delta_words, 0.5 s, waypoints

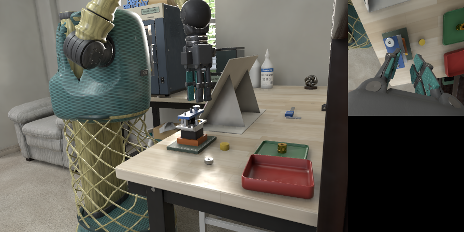R 69 126 792, 0 100 -1, 50 -1 -87, 34. Camera 1054, -1 23 97, 100 6 0

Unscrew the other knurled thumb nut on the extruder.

R left 3 down 4 away 47 cw 45
